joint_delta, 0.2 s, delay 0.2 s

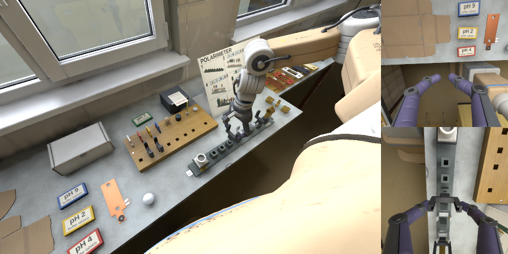R joints 98 67 -118 114 -69 -6 136, 303 -416 128, 0 0 -100, 100 0 0, 56, tips 0 -36 145, 0 36 146. L joints 115 57 -107 137 -84 13 -102, 274 328 248, -2 0 -100, 0 -100 0, 14, tips 0 16 146, 0 -15 147. Torso joints 588. Base. Head -35 51. Camera 78 -45 651, 51 -36 -78, -58 -82 0

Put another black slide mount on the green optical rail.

R495496500497503498501485t500524494i500466490 L500500500501500500501501t500500500i500500500 B500500500
